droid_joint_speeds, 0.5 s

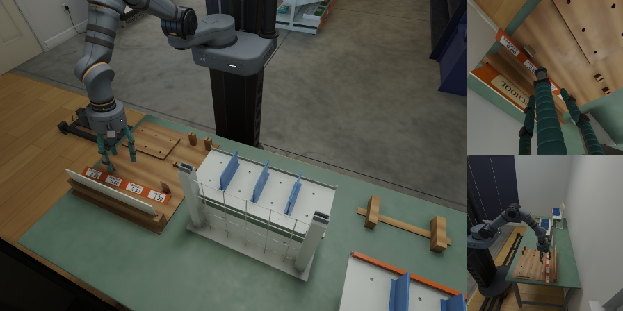R joints 30 -31 43 95 -13 37 82, 648 -78 108, 16 -3 -99, -99 -5 -16, 72. Torso joints 757. Base. Camera 997 522 768, -59 -30 -75, -42 90 -3

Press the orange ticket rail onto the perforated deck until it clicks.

[-0.15, 0.22, 0.19, -0.32, -0.02, 0.28, 0.42, 0.44, 0.000, 0.000, 0.000, 0.000]
